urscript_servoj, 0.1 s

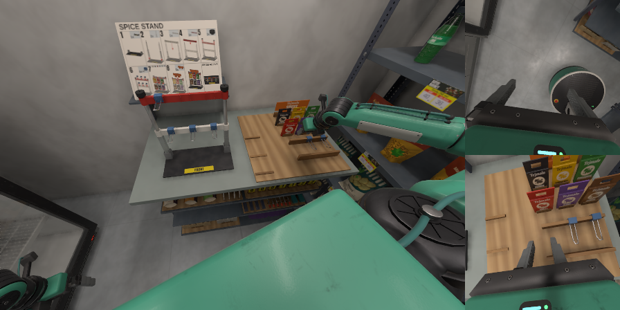R joints 76 99 -88 120 63 -55 47, 477 -570 1017, 49 -15 -86, -29 -96 0, 34. L joints 64 86 -105 124 63 -59 46, 343 438 823, 0 0 -100, 0 -100 0, 110. Torso joints 698. Base. Head -26 49. Camera 123 -34 1487, 59 -28 -75, -43 -90 0
servoj([1.3247, 1.7343, -1.5324, 2.0892, 1.1036, -0.9661, 0.8211]) # right
rq_move(177) # right
servoj([1.1236, 1.4979, -1.8277, 2.1565, 1.1039, -1.0232, 0.7977]) # left
rq_move(0) # left
set_torso([0.698])
set_base([0.000, 0.000, 0.0000])
set_head([-0.4468, 0.8503])

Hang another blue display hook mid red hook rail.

servoj([1.2735, 1.7778, -1.5743, 1.9913, 1.1410, -0.8157, 0.7115]) # right
set_head([-0.4449, 0.8517])
